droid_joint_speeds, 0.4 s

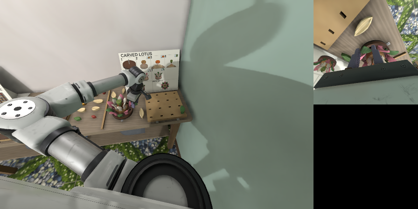R joints -80 105 96 115 89 84 -115, 655 219 889, 3 21 -98, -98 18 1, 33. Torso joints 601. Base. Camera 247 13 1389, 64 10 -76, 16 -99 0

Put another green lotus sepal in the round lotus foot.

[-0.04, 0.01, 0.01, -0.02, -0.04, 0.03, -0.25, 0.71, 0.000, 0.000, 0.000, 0.000]
